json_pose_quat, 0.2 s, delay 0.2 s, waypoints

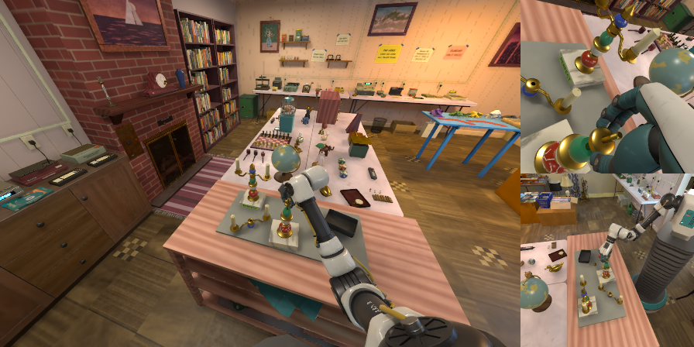R 519 -348 1028, 0 0 -100, 100 0 0, 25, tips 15 25 124, 24 65 125, 7 66 125, -10 42 56, -22 41 51. Base. Camera 74 -38 1556, 75 -31 -58, -38 -93 0
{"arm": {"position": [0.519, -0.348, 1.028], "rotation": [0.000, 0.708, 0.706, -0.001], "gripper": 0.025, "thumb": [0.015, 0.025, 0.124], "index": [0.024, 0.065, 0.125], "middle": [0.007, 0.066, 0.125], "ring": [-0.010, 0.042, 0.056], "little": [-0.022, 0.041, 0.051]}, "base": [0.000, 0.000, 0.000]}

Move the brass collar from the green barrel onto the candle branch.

{"arm": {"position": [0.519, -0.347, 1.080], "rotation": [0.000, 0.708, 0.706, -0.002], "gripper": 0.011, "thumb": [0.017, 0.042, 0.119], "index": [0.022, 0.057, 0.123], "middle": [0.006, 0.058, 0.122], "little": [-0.021, 0.041, 0.051]}}
